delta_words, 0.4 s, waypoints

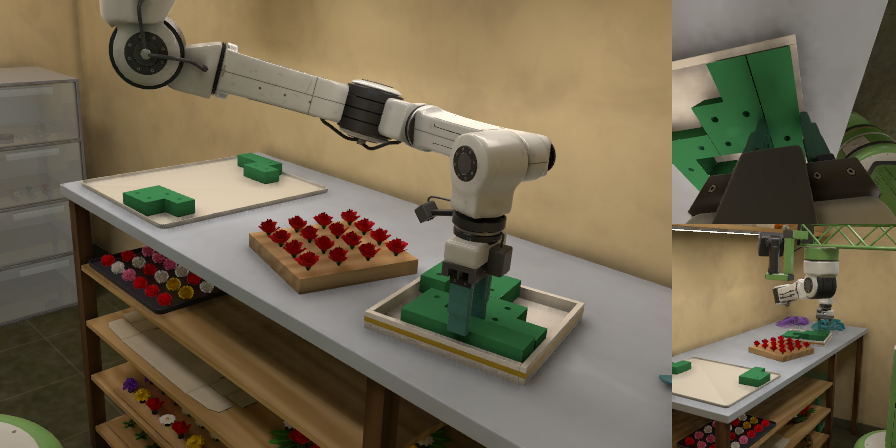R 201 430 852, 0 100 0, -58 0 -81, 45. Base. Camera 484, 1 33 94, 100 -4 0

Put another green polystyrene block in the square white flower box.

R down 1 tipaway 0 open 10 B500500500
